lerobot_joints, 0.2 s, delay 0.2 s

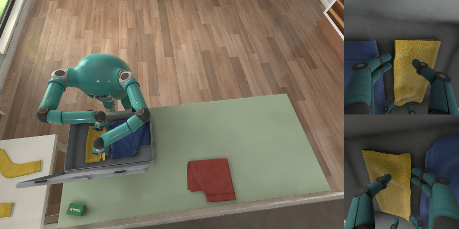R joints 134 27 -88 101 103 -93 2, 393 40 59, 4 -27 -96, -15 95 -27, 43, tips 0 -31 146, 12 30 147, -12 30 147. L joints 123 59 -88 94 -74 67 -22, 563 70 58, 5 -26 -96, 15 -95 26, 44, tips 0 31 146, 12 -30 147, -12 -30 147. Torso joints 341. Base. Camera 804 560 1269, -42 -1 -91, -3 100 0
{"right_j1.pos": 134.2, "right_j2.pos": 26.8, "right_j3.pos": -87.8, "right_j4.pos": 100.7, "right_j5.pos": 103.3, "right_j6.pos": -92.7, "right_j7.pos": 1.6, "right_grip.pos": 34, "right_thumb_x.pos": 0.0, "right_thumb_y.pos": -30.9, "right_thumb_z.pos": 145.9, "right_index_x.pos": 11.5, "right_index_y.pos": 29.5, "right_index_z.pos": 146.9, "right_middle_x.pos": -11.5, "right_middle_y.pos": 29.7, "right_middle_z.pos": 147.1, "left_j1.pos": 123.2, "left_j2.pos": 58.8, "left_j3.pos": -87.8, "left_j4.pos": 93.9, "left_j5.pos": -74.2, "left_j6.pos": 67.1, "left_j7.pos": -21.8, "left_grip.pos": 35, "left_thumb_x.pos": 0.0, "left_thumb_y.pos": 31.1, "left_thumb_z.pos": 145.7, "left_index_x.pos": 11.5, "left_index_y.pos": -29.8, "left_index_z.pos": 146.7, "left_middle_x.pos": -11.5, "left_middle_y.pos": -29.8, "left_middle_z.pos": 146.7, "t1.pos": 341.4, "forward.pos": 0.0, "left.pos": 0.0, "turn_left.pos": 0.0}

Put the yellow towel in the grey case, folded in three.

{"right_j1.pos": 133.8, "right_j2.pos": 32.4, "right_j3.pos": -83.3, "right_j4.pos": 104.3, "right_j5.pos": 104.3, "right_j6.pos": -89.8, "right_j7.pos": 0.6, "right_grip.pos": 38, "right_thumb_x.pos": 0.0, "right_thumb_y.pos": -32.2, "right_thumb_z.pos": 145.9, "right_index_x.pos": 11.5, "right_index_y.pos": 31.3, "right_index_z.pos": 146.9, "right_middle_x.pos": -11.5, "right_middle_y.pos": 32.5, "right_middle_z.pos": 147.1, "left_j1.pos": 128.1, "left_j2.pos": 55.1, "left_j3.pos": -88.8, "left_j4.pos": 90.1, "left_j5.pos": -73.3, "left_j6.pos": 76.2, "left_j7.pos": -20.3, "left_grip.pos": 38, "left_thumb_x.pos": 0.0, "left_thumb_y.pos": 32.6, "left_thumb_z.pos": 145.7, "left_index_x.pos": 11.5, "left_index_y.pos": -31.2, "left_index_z.pos": 146.7, "left_middle_x.pos": -11.5, "left_middle_y.pos": -31.2, "left_middle_z.pos": 146.7, "t1.pos": 341.3, "forward.pos": 0.0, "left.pos": 0.1, "turn_left.pos": 0.0}
